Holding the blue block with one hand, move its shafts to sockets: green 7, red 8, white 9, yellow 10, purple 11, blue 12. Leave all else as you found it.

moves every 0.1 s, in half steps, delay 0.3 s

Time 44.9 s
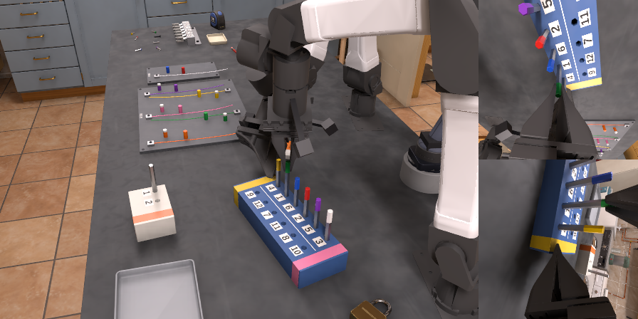C534 R514631424465555424473416453000 L520616411504599516401503511008

hold
L500482500502498501490
L501476498499496498500
L499470496500488500500
L498472493499482502500
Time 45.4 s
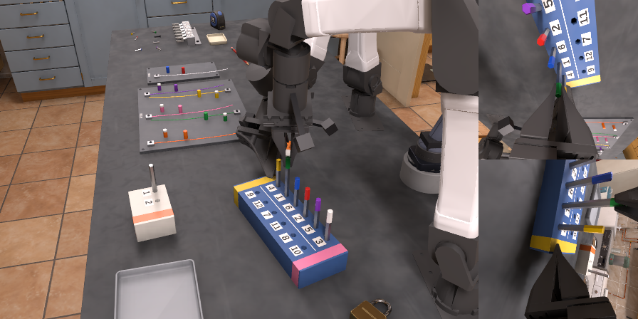C534 R514631424465555424473416453000 L520615411504599516401503511008

L495474486501478504500
L491470481502476507500
L483476471502468507500
L477484461502462507500
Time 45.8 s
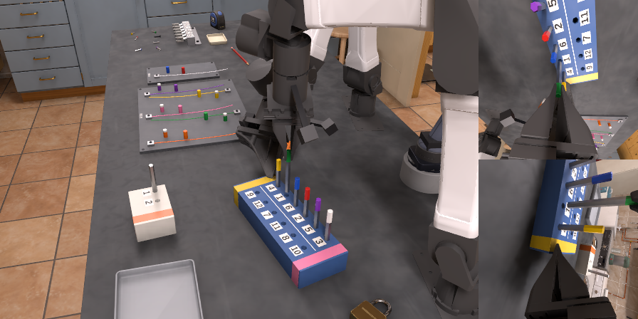C534 R514631424465555424473416453000 L520611410503599516400503504007

L473488454504460507500
L474490452502462507500
L480500459501468504500
L484510473501478502500
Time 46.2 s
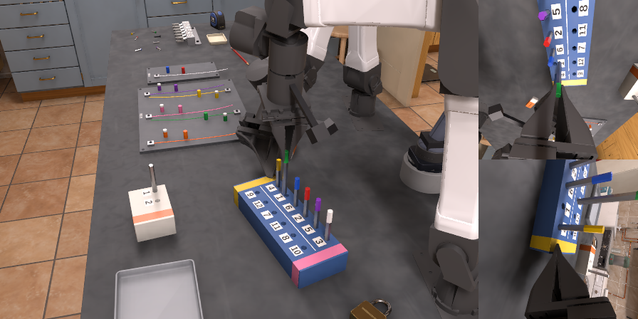C534 R514631424465555424473416453000 L517609405498599517401501483007

L491512485501488502500
L494506492
L497502495
hold
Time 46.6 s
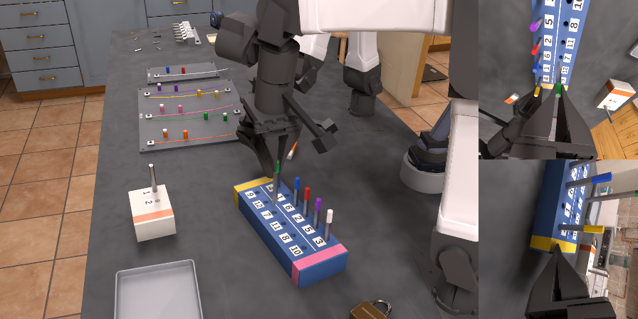C534 R514631424465555424473416453000 L513610399494598517406500466007

hold
L497496495
hold
hold
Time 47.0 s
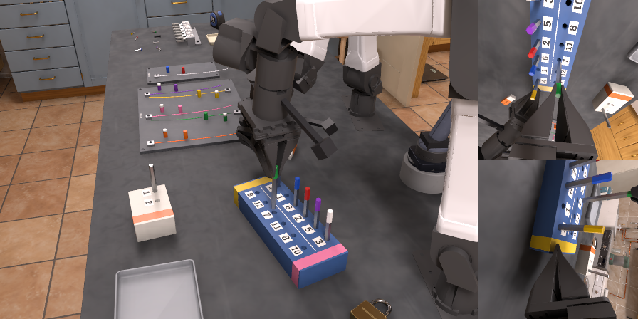C534 R514631424465555424473416453000 L513611399494598517406500466007

L498504499498498499500
L499512502497498495500
L499516502
L498518499497498495500
L498520499496498493500
L499524502494498492500
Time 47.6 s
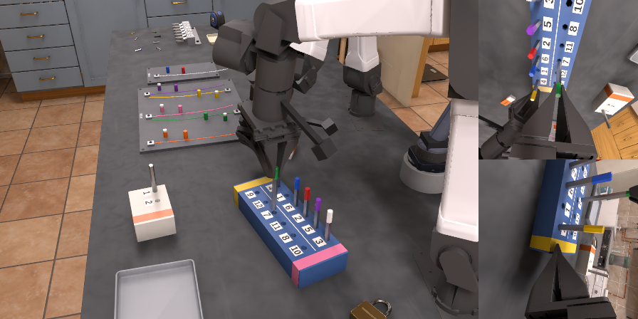C534 R514631424465555424473416453000 L513612399496599516406501466007

L500518500
L501510498
hold
L502506499499500498500
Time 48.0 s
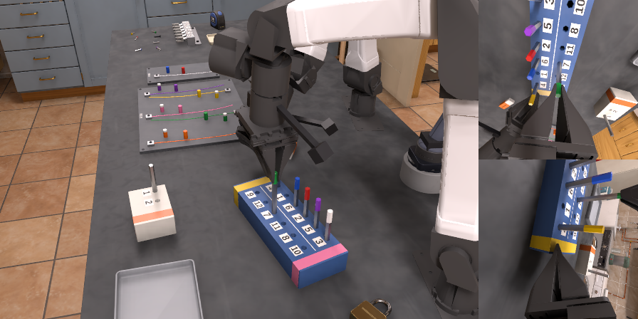C534 R514631424465555424473416453000 L513615399498599514406504465007

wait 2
L500512500501502502508
L501520498503502505500
L504530501503504503500
L506534502
L504524499502502499500
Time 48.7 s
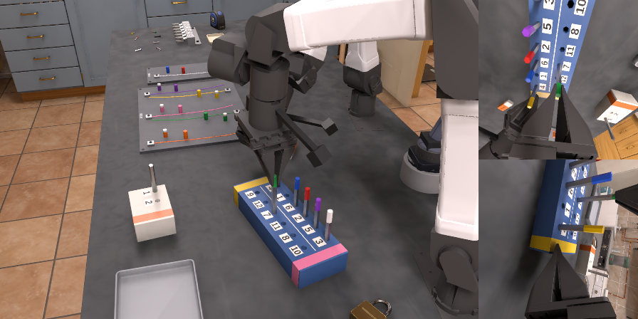C534 R514631424465555424473416453000 L513617399498599515406503465007

L504512499
hold
hold
L500502500500500500500
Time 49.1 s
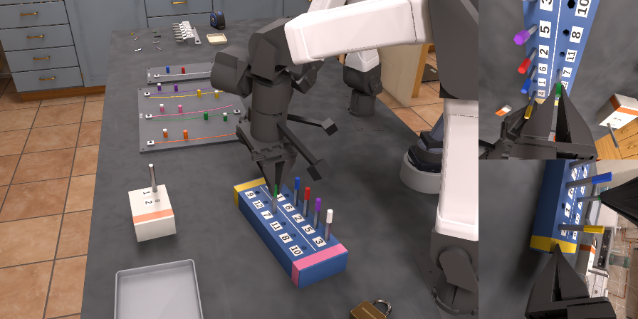C534 R514631424465555424473416453000 L513621399498599515406503466008

L498498501500500500510
L496496501500500500507
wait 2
L496494501
L498476499
L501460498502504501500
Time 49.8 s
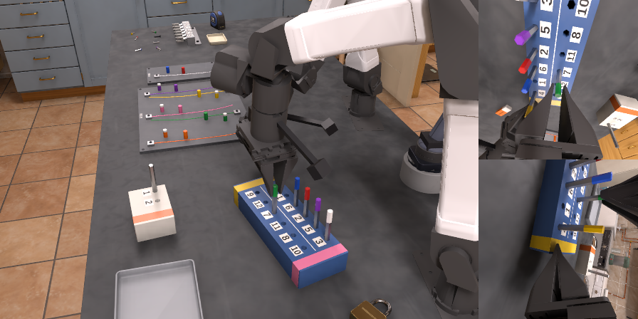C534 R514631424465555424473416453000 L513621399498599515406503466015

L504456499501512502500
L508460502503518503500
L505462503505522503500
L508462508505526503511
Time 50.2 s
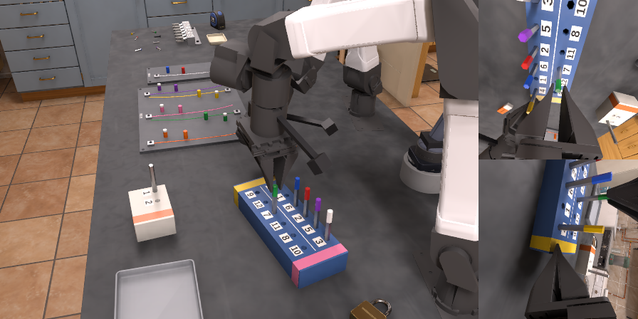C534 R514631424465555424473416453000 L513617399498599515405503468015

L524472504503532503500
L544482499504538501500
L560492493504540501500
L567500491502538499500
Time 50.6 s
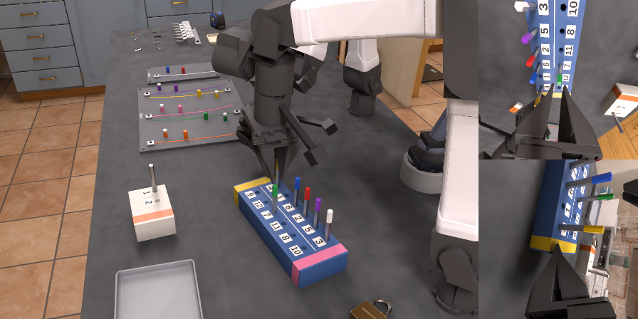C534 R514631424465555424473416453000 L515612399500599516402503482026

L552508493502530501500
L532514496504520501500
L516512500504512501500
hold
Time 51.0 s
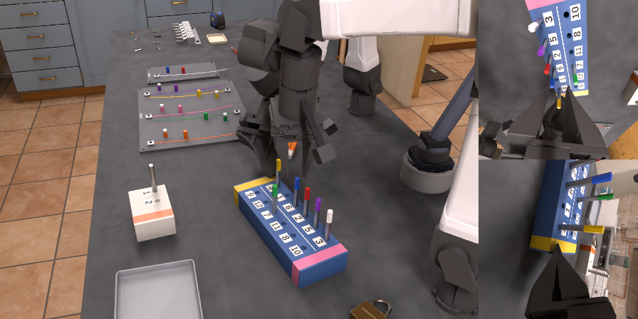C534 R514631424465555424473416453000 L524611398503599517400502507026

hold
hold
L503506505
L503516505
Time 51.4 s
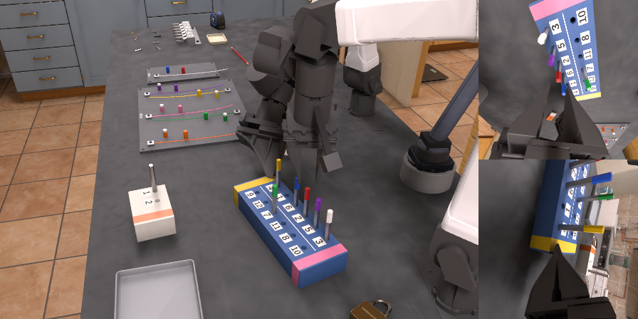C534 R514631424465555424473416453000 L527613397504598517401502513026

L501530504499500502500
L501542502496500499493
L502540501
L505534497497500497500
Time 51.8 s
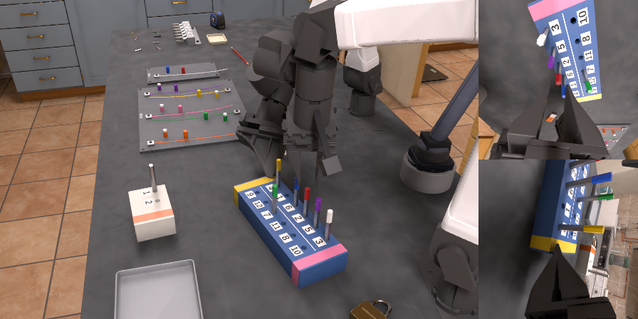C534 R514631424465554424473416453000 L527616397504599517401501512026

L505522497
hold
hold
L500508500498500499481
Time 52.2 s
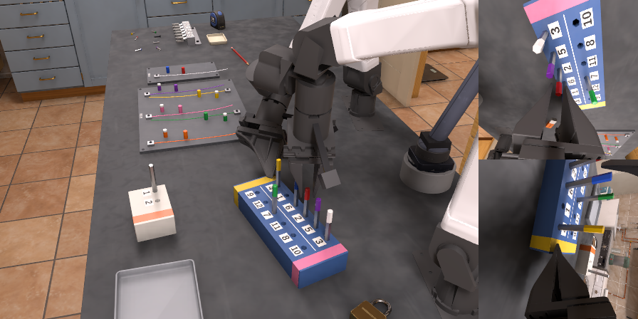C534 R514631424465554424473416453000 L527621397504599516401502512019

hold
hold
hold
hold
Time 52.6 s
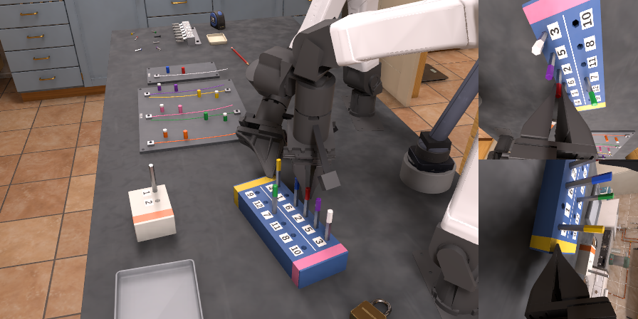C534 R514631424465554424473416453000 L527621397504599516401502512007

hold
L500496500500500500509
L500484500501500502500
L500474500
L499466498
L500460500
L500458500501500504509
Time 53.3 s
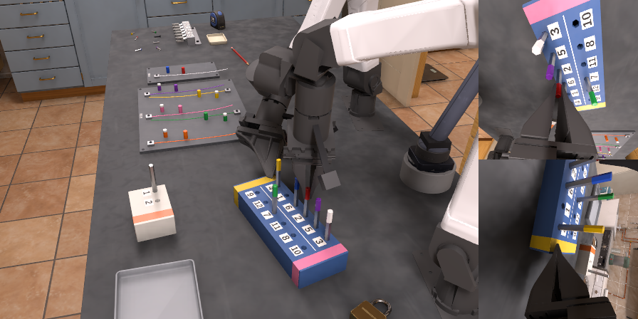C534 R514631424465554424473416453000 L527620397504599516401502512008

L499468498
hold
L498488499501500502500
hold
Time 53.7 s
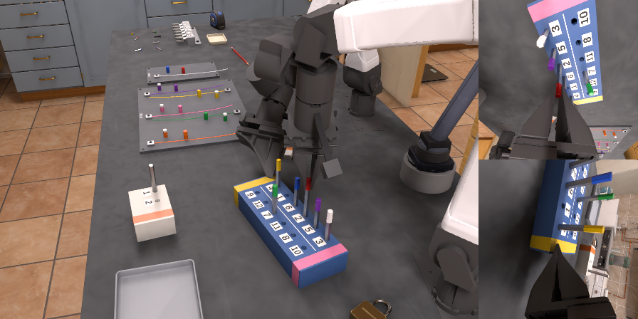C534 R514631424465554424473416453000 L527615397503599516401501512008

L500486500501500502490
L502476499499502502500
L503466497499504502500
L500460492501514502500
L493462486505526503500
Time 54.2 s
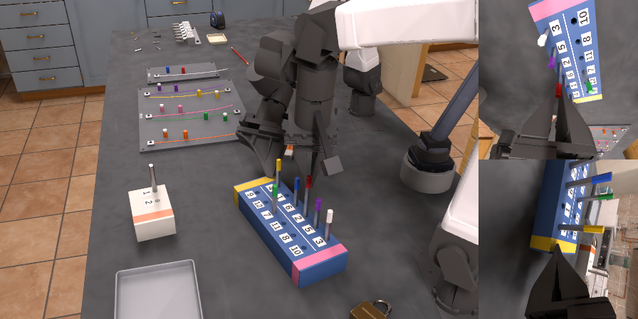C534 R514631424465554424473416453000 L527614397504599516401502512007

L491474473505534503500
L486488459503532503500
L481496454503530503500
L481502454503528503500
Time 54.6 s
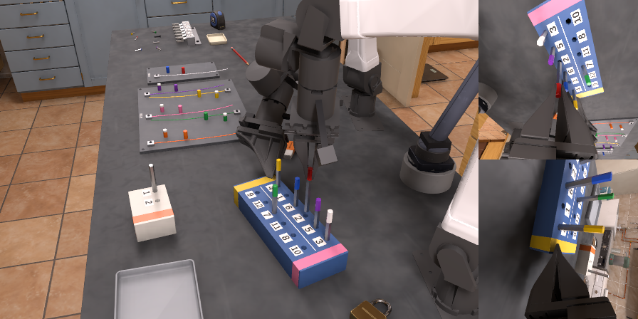C534 R514631424465554424473416453000 L526609394506599516404501527007

L485510465503522503500
L487514478503514503500
L492512490
L497506495
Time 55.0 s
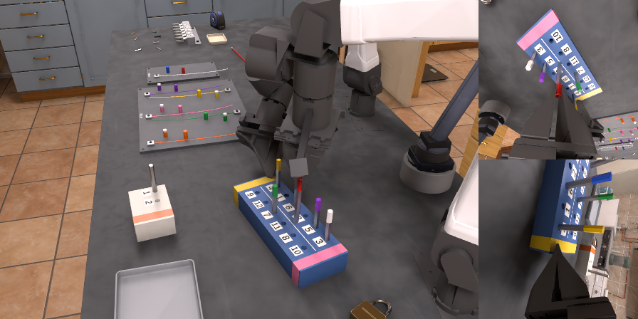C534 R514631424465554424473416453000 L521610386506598516410498544007

hold
hold
L500500500
hold
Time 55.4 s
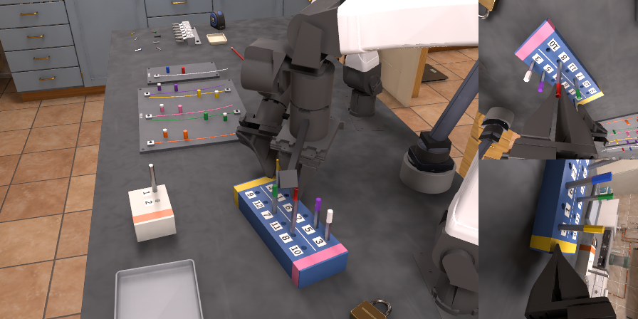C534 R514631424465554424473416453000 L521612385506598516411498547007

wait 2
L501504504500504500500
L502510509499508498500
L500514506497508495500
L500520506496506493500
L501522504496504491500
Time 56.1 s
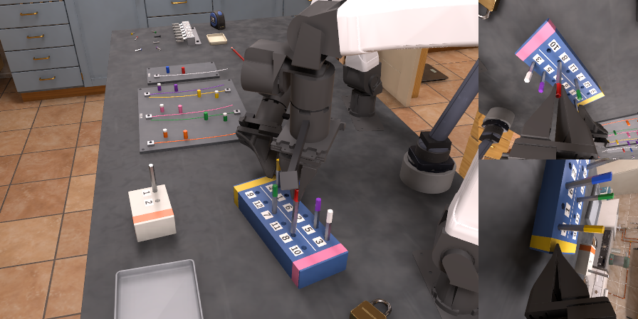C534 R514631424465554424473416453000 L521612385506599516412498547007

L501522504496502491500
hold
L503510503
hold
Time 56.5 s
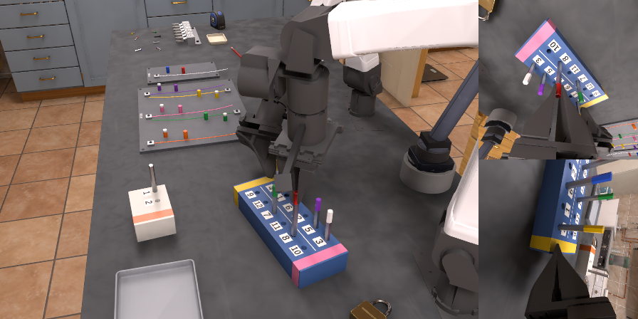C534 R514631424465554424473416453000 L521615385510598514413502550007

hold
L502514501502496501508
L502522499505492503500
L504534499505492503500
L508536500504494499500
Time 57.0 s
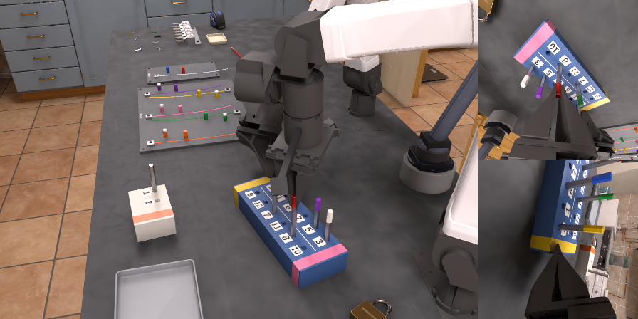C534 R514631424465554424473416453000 L520616385512598513413504549007

L506526502
L506512502
hold
hold
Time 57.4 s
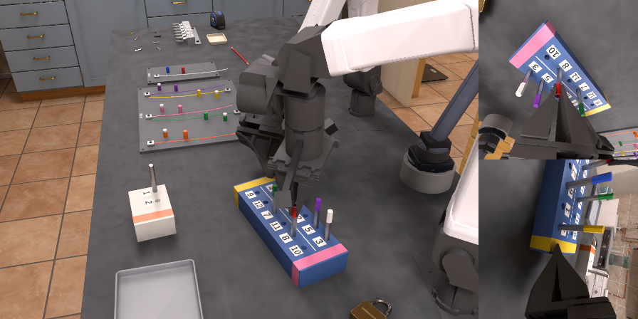C534 R514631424465554424473416453000 L521621385510598515411502546008

L503504503501498498500
L499500502500500500510
L498498501500500500507
hold
L498498501
L498496501
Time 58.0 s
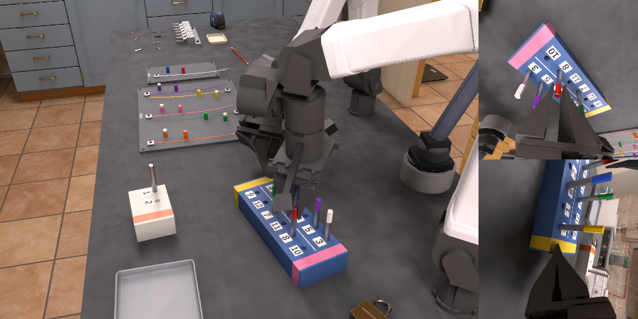C534 R514631424465554424473416453000 L521621385510599514412502547015

L500478500
L502458499502496501500
L506446502501486502500
L512446503501474502511
L526462497499468502500
L542480490498468501500
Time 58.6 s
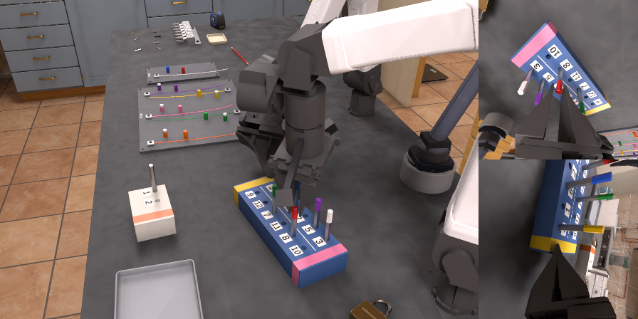C534 R514631424465554424473416453000 L521617385510598514411503545015

L550492491499470502500
L554500490499472502500
L544510491499478502500
L527514493499486502500
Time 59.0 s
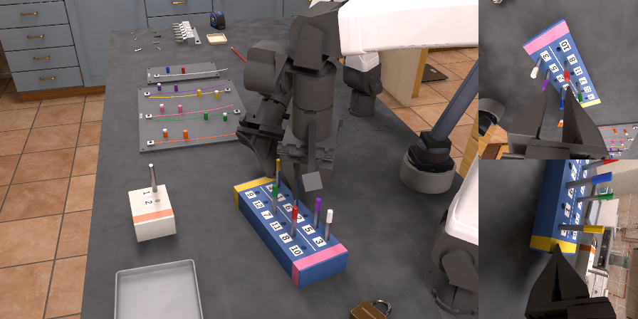C534 R514631424465554424473416453000 L526612384506599516403502525026

L512512495499492502500
hold
hold
hold
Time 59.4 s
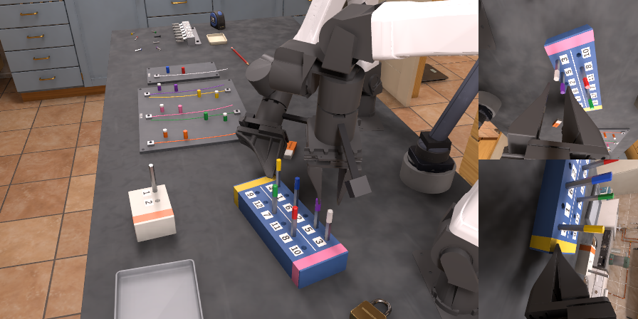C534 R514631424465554424473416453000 L533613382504599516401502512026

L499508502
L498516501
L498524499499502504500
L498528499499502504493
L500526500
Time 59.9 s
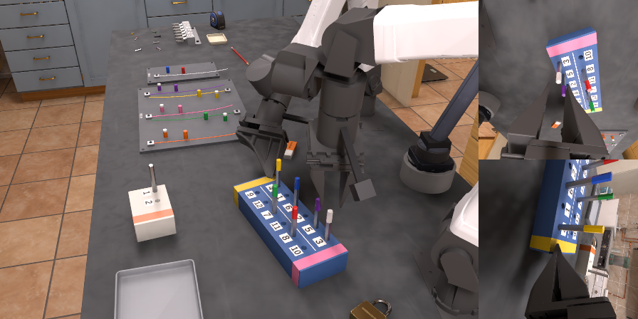C534 R514631424465554424473416453000 L534615383504599517401502512026

L500520500499502502500
L500512500
hold
hold
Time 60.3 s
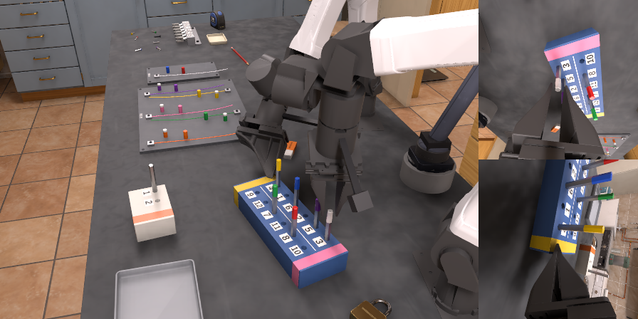C534 R514631424465554424473416453000 L534619383503599516401501512019

L501502498499502502481
hold
hold
hold
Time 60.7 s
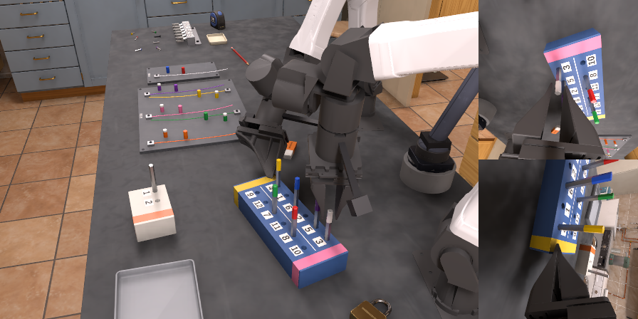C534 R514631424465554424473416453000 L534620383503599517401501512019

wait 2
L498492499499502502509
L498484499
L498474499
L498468499
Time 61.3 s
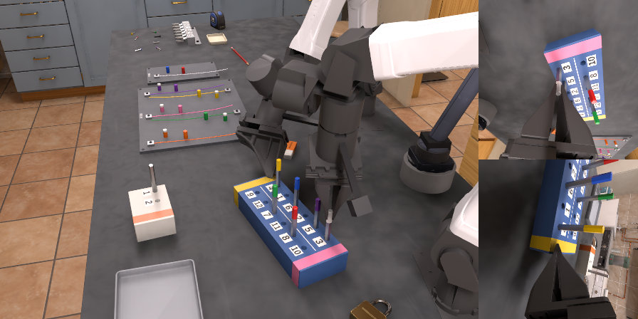C534 R514631424465554424473416453000 L534620383503599516401501512007

L496466499501502504509
L494466498
L496474499
hold
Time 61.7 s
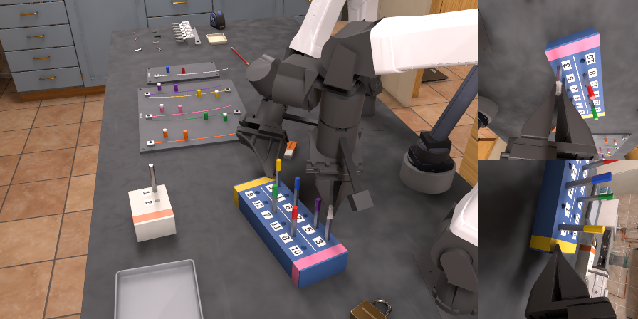C534 R514631424465554424473416453000 L534617382504599516401502512008

hold
L496480499498500501490
L496470499497500497500
L488466497497494497500
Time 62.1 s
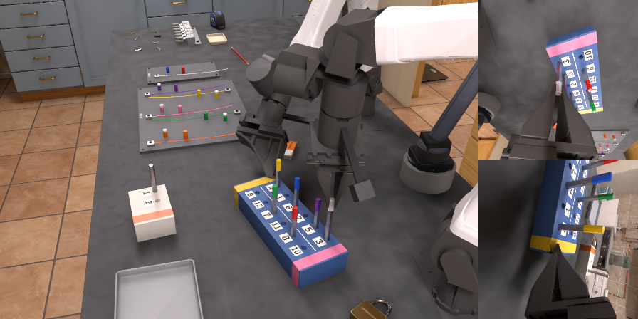C534 R514631424465554424473416453000 L534614382503599516401501513008

L478472498498488499500
L460484504499484504500
L449494513501482504500
L451498535501484504500
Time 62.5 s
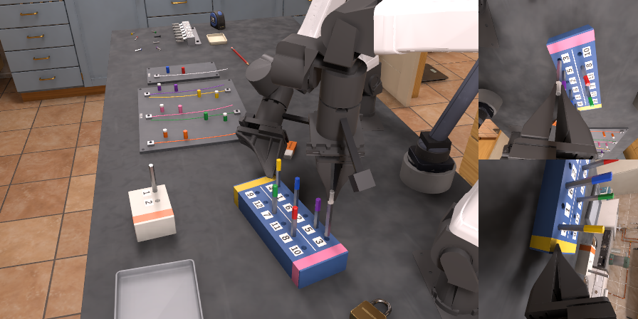C534 R514631424465554424473416453000 L533609383504599516401503511007

L456496555501486504500
L456498573501488504500
L453500585499488504500
L455500590498488501500
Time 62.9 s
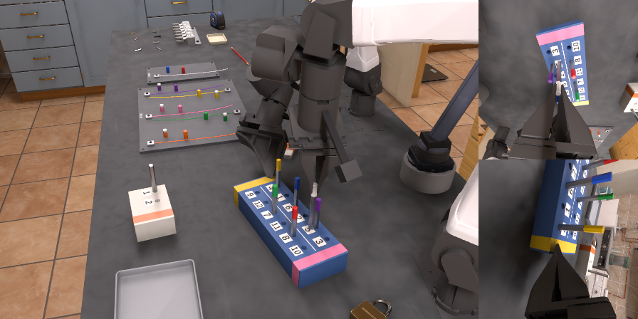C534 R514631424465554424473416453000 L525609387501599516400501500007

L460496589498488499500
L463496575498488499500
L464500559498488501500
L458502534498488501500
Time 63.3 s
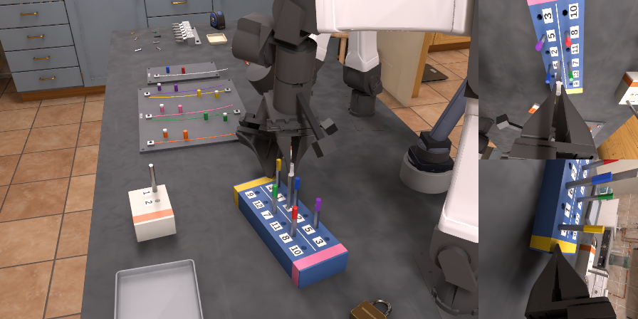C534 R514631424465554424473416453000 L518608403500599516400501492007

L452504516500488500500
L459514506500490500500
L467524500500490500500
L482516497499494502500
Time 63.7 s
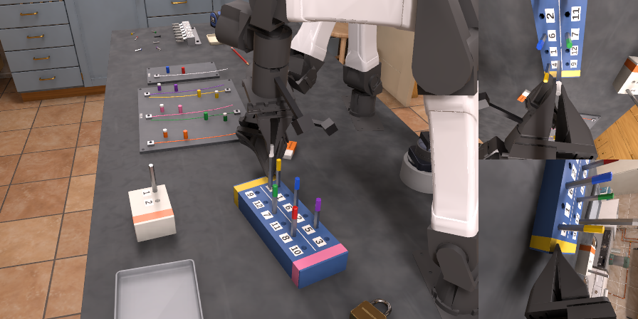C534 R514631424465554424473416453000 L510608413498599516401501484007

L490502499501496504500
L497500497
L499500496
hold
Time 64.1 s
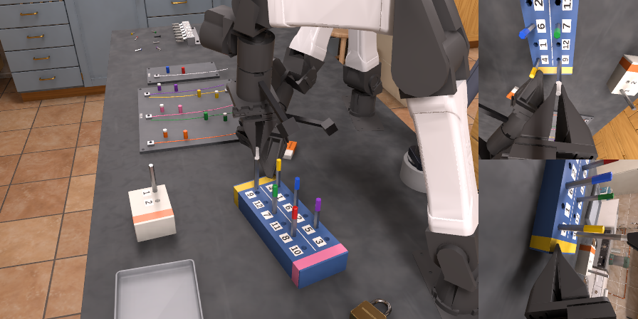C534 R514631424465554424473416453000 L506610413497599517402500481007

hold
L502504501500496500500
L505512503499492496500
L501514502497492495500
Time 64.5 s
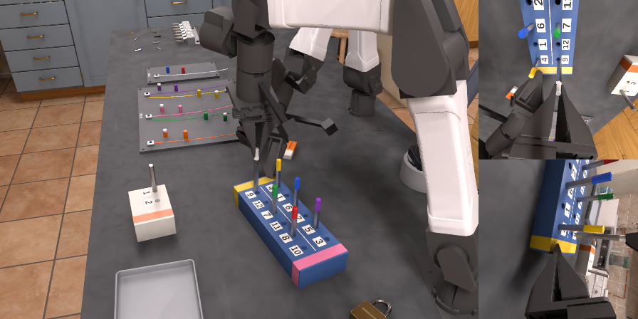C534 R514631424465554424473416453000 L506611413497599517402500480007

L499520502495496495500
L499524502495500495500
L499522502496500493500
L500518500
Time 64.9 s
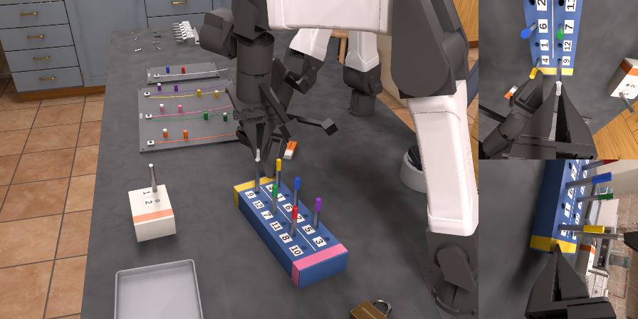C534 R514631424465554424473416453000 L507612414498599516403502477007

hold
hold
L503518503502504501508
L503524503503508503500
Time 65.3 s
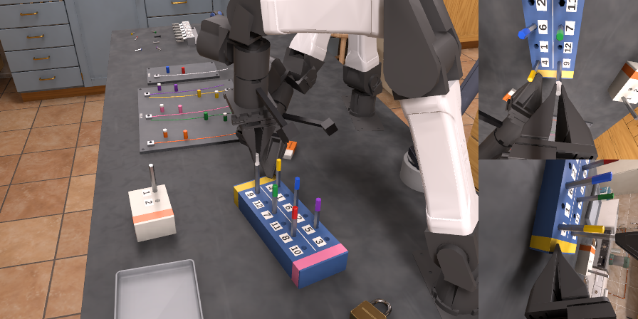C534 R514631424465554424473416453000 L506614414500599515403503477007

L504544501504508501500
L504546499501506498500
L506534502
L506518502501502498508
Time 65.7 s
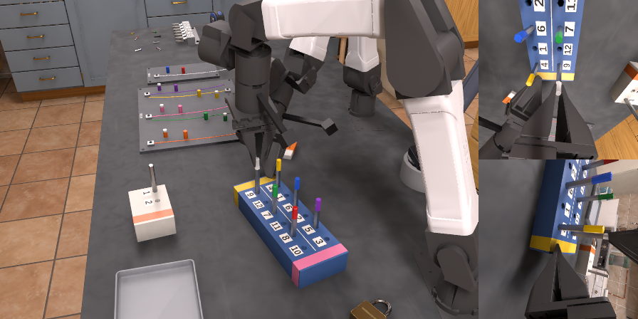C534 R514631424465554424473416453000 L506618414500599516402503480007

hold
L504518501
L504516501
L503508503501502498500
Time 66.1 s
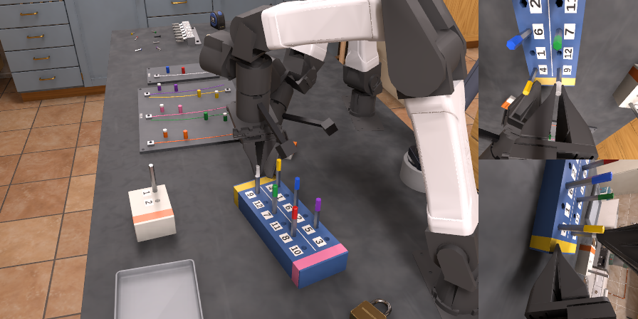C534 R514631424465554424473416453000 L506620414500599516402503481008

L501502502500500500510
L499500502500500500507
L499498502
L501484502
L502468501500504500500
